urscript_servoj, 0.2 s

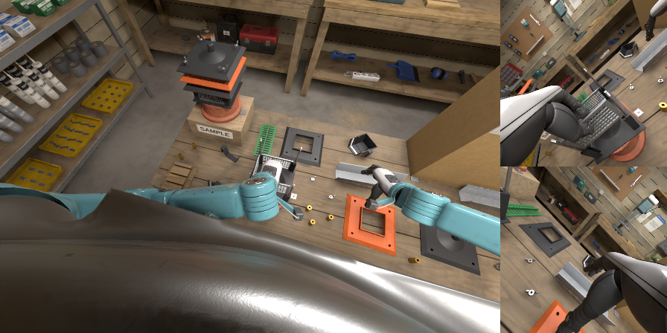R joints 50 61 -94 104 6 -39 84, 428 -298 153, 7 1 -100, 99 9 7, 96, tips 15 -12 123, 21 106 124, 4 106 125. L joints 19 15 -68 120 -18 -98 67, 324 21 224, 7 0 -100, -100 -3 -7, 0, tips 15 -39 124, 24 -53 126, 6 -54 125. Torso joints 460. Base. Camera 89 18 758, 45 13 -88, 27 -96 0
servoj([0.8710, 1.0663, -1.6349, 1.8080, 0.1025, -0.6793, 1.4584]) # right
rq_move(0) # right
set_thumb([0.015, -0.012, 0.123]) # right
set_index([0.021, 0.106, 0.124]) # right
set_middle([0.004, 0.106, 0.125]) # right
servoj([0.3310, 0.2596, -1.1930, 2.0885, -0.3056, -1.7027, 1.1732]) # left
rq_move(255) # left
set_thumb([0.015, -0.039, 0.124]) # left
set_index([0.024, -0.053, 0.126]) # left
set_middle([0.006, -0.054, 0.125]) # left
set_torso([0.460])
set_base([0.000, 0.000, 0.0000])

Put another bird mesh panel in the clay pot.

servoj([0.3263, 0.2685, -1.1913, 2.0832, -0.3041, -1.6883, 1.1760]) # left
set_thumb([0.018, -0.049, 0.121]) # left
set_index([0.022, -0.046, 0.123]) # left
set_middle([0.006, -0.050, 0.123]) # left
